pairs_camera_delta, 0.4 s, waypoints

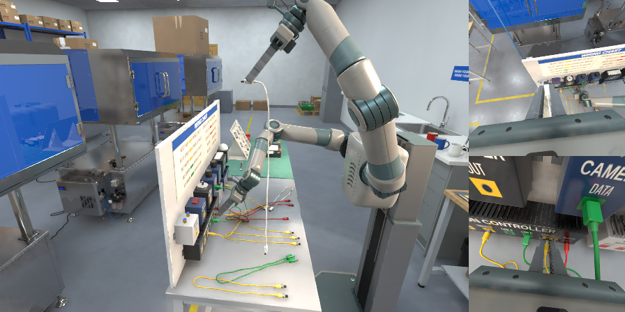R -73 290 1312, -61 71 35, 13 -35 93, 13. L 50 -244 795, -61 71 35, 12 -35 93, 15. Base. Camera 1623, 0 -94 -35

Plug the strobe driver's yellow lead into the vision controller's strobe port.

R: position x=-16 y=-1 z=+2 rotation rx=+0.0 ry=-0.1 rz=+0.3 grip=-12 | L: position x=+0 y=+0 z=+0 rotation rx=-0.1 ry=+0.0 rz=+0.0 grip=-15 | base forward=+0 left=+0 turn_left=+0.0
